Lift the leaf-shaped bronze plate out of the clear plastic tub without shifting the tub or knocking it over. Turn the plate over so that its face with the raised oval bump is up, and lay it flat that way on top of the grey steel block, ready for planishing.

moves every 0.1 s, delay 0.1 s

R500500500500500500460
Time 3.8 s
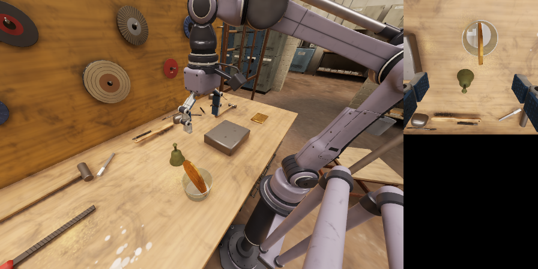C537 R501552332501600500434500425106

R497502501500500500460
R492505503499500499460
R485512506497500496461
R478520509494500493500
R475527510492500490500
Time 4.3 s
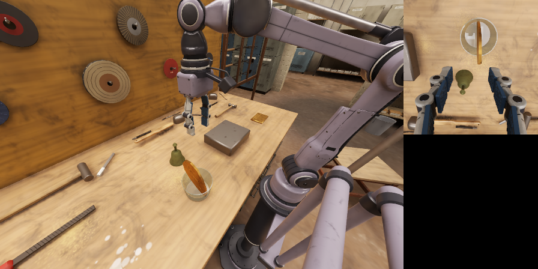C537 R495557334506600495434500425050

R475531510491499489500
R476534510490499490500
R479536508490500490500
R484537505492500490500
R490536502494500492500
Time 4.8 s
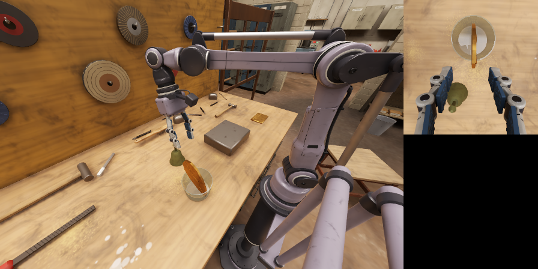C537 R483576339525594478435500424050

R496529500496500496500
R500520499
R501510499
R500503499
hold
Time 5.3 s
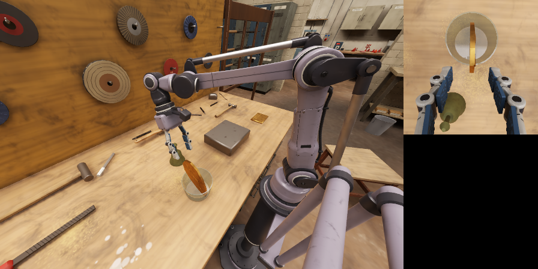C537 R482585338529592475435499424050

hold
R501501500
R502504498
R503509496
R505516493
R508521492501500500500
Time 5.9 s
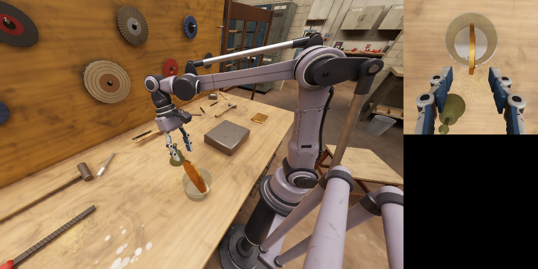C537 R483588337529592475435500424050

R508521493
R506518495
R504513496
R502508498
R501504499
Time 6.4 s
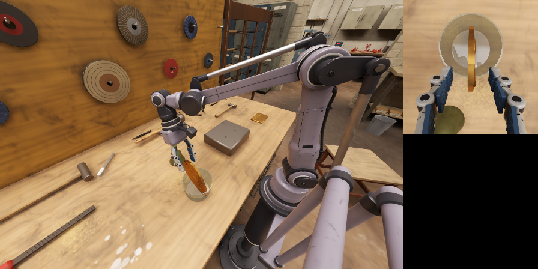C537 R486597334529593476435500424050

hold
hold
hold
R500499500500500500460
R500499500500500500460
R500500500500500500460
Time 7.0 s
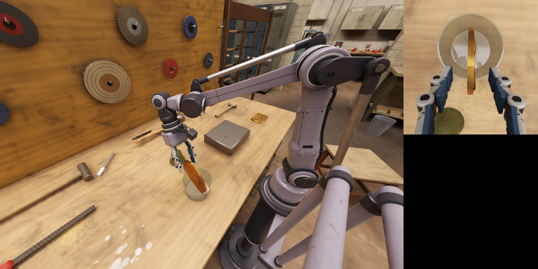C537 R486598334529593476435500424043

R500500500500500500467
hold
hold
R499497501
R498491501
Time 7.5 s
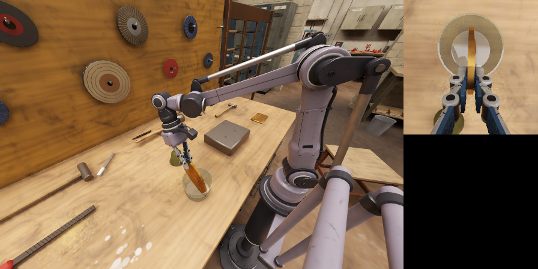C537 R486597334529593476435500424007

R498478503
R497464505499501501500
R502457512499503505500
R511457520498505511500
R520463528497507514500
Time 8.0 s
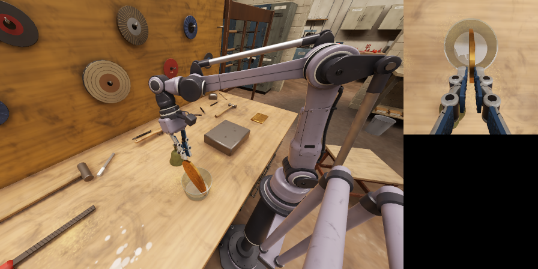C537 R487582338523594474433496426001

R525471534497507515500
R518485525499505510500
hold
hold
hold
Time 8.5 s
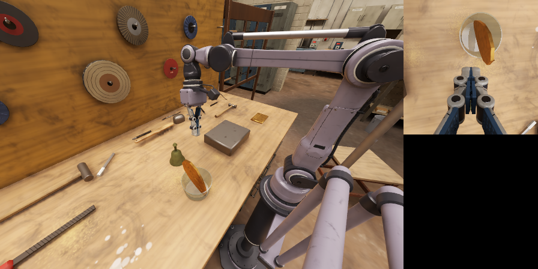C537 R494572348504595470429482432000

R495502496500500499540
R490504491500499498540
R482510484501496494540
R476518479502494489527
R477527478502493487500
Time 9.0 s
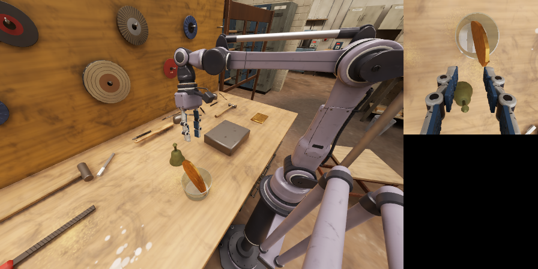C537 R489575344512595472431488429046

R483533480502493487500
R494535485502496491500
R503534488
R507528492
R507520494
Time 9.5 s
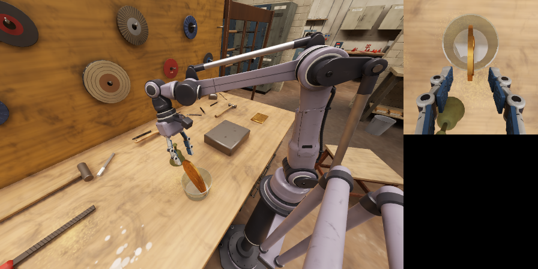C537 R484592335529593476435501424049

R505513497
R503508498
hold
R500501500
hold
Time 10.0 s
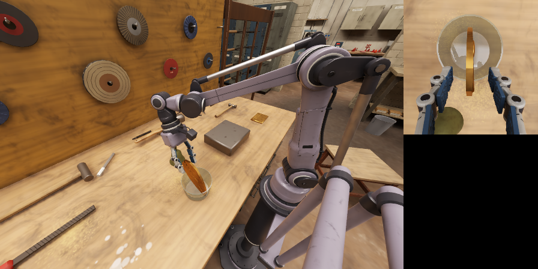C537 R486598334529593476435500424049

hold
R500500500500500500460
R500500500500500500460
R500500500500500500460
R500500500500500500463
hold
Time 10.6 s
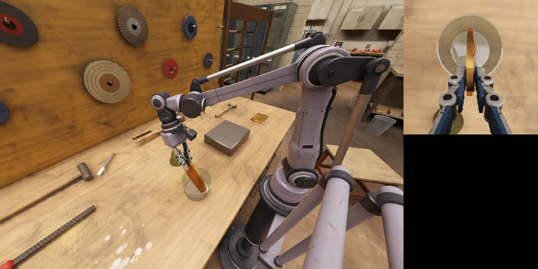C537 R486598334529593476435500424007

hold
R499498500
R499494501
R498487501
R497479502
R497476503499500499500
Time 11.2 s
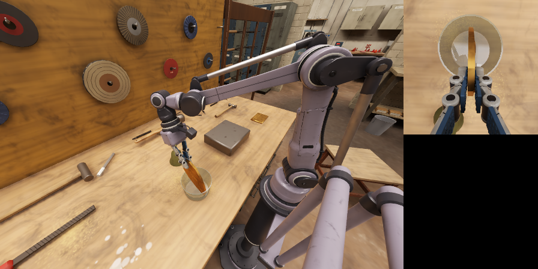C537 R485594334528593477435500424007

R498479503
R498487502
R499494500
hold
R500498500
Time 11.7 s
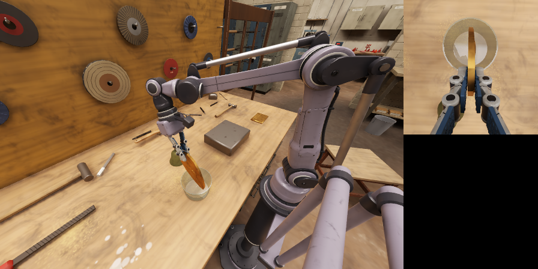C537 R484588335528593476435500424007

hold
R500495501
R500489502
R502481506499501502500
R507472513498503506500
R514469522497505510500
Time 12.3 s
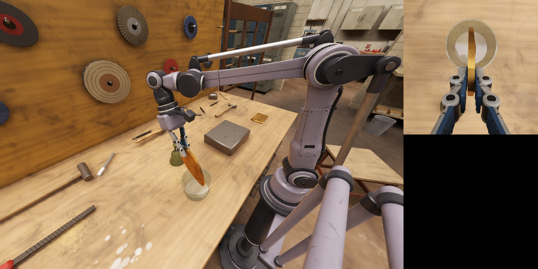C537 R486580338524594475434497425007

R521471531497507512500
R526476536498507513500
R529480539498507513500
R530485539498507513500
R530489540497507514500
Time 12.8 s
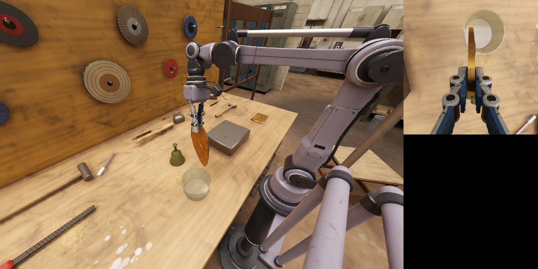C537 R499569356495595469428476435007

R530493539497507514500
R532495540498507513500
R533498539498507513500
R533501539498508514500
R533504538498508514500
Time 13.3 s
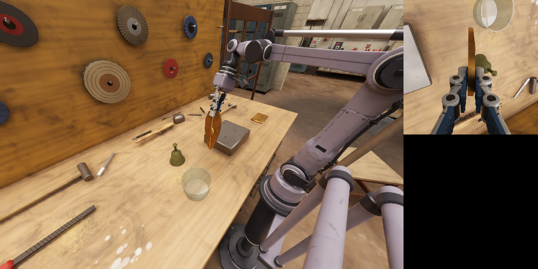C537 R516567377465588468430453447007

R533507538497507514500
R532510537497507515500
R532513537498508515500
R531517535498508514500
R530521532497507514500
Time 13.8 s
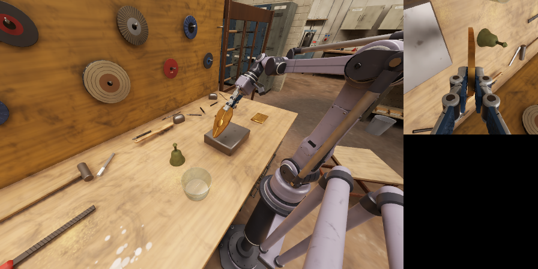C537 R533574397438573471439432459007

R528526530497507514500
R525529527498507513500
R519528520498505510500
R511524513498503505500
R505518507499501502500
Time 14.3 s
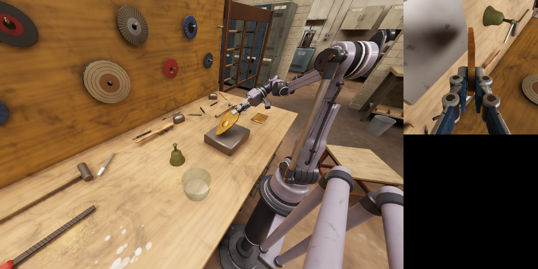C537 R544589410422558476450420467007

R501510503
R500504500
hold
hold
hold
R500501500501500500540
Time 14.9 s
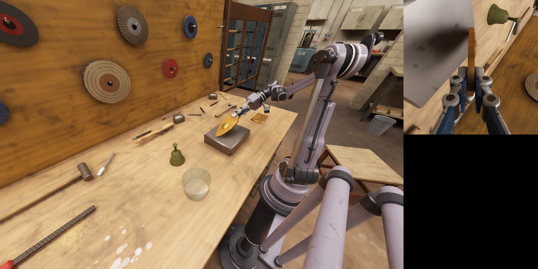C537 R545592410421557476451419468007

R500501500501500500540
R500500500500500500540
R500499500500500500536
hold
hold
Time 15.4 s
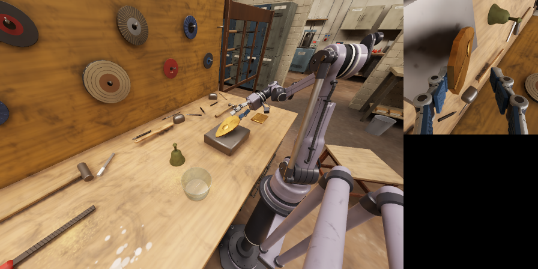C537 R545592410421557477451419467060

R502502501
R504508503
R506513504
R507516505
R508517505
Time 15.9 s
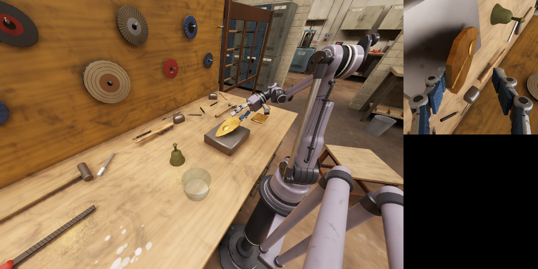C537 R547596412421557477451419467060

R507518505
R505515503
R503511502
R504507503500500499500
R507503505501500497500
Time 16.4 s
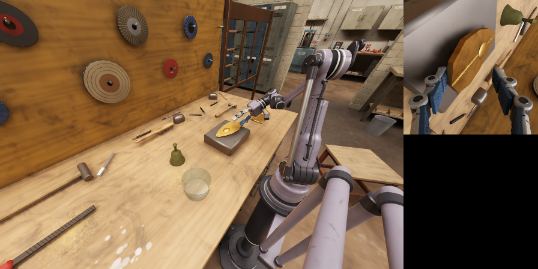C537 R549604414421557477451419467060

R513500508504500494500
R520500513507500491500
R521496515508500489500
R516489512508500488500
R510479507507500489500
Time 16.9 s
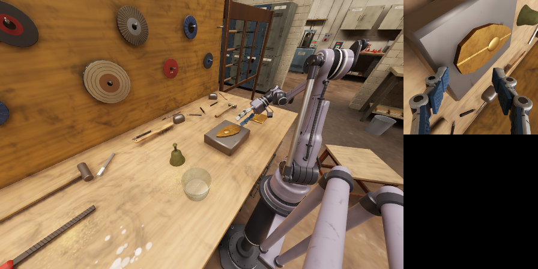C537 R558603419430569483441430460060

R505470504507500491500
R502469502505500493500
R501474500503500496500
R500483500
R500492500
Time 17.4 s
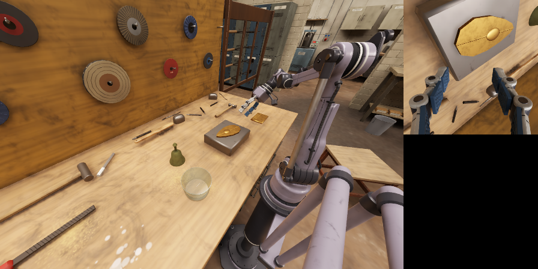C537 R560589421440579489432442454060

R500498500500500500500
hold
hold
hold
hold
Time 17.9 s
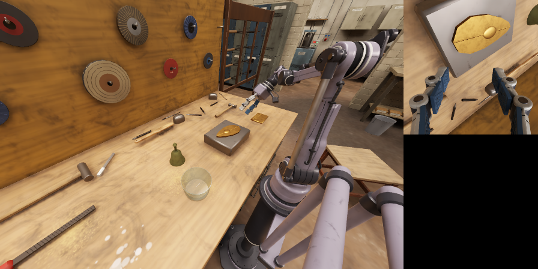C537 R560588421440579489432443454060

hold
hold
hold
hold
hold
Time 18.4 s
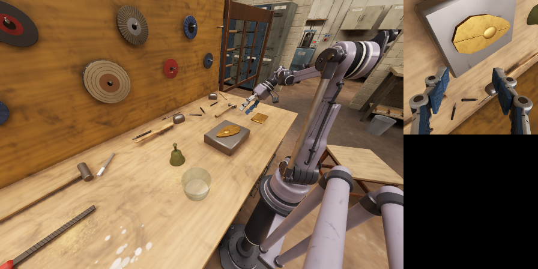C537 R560588421440579489432442454060

done
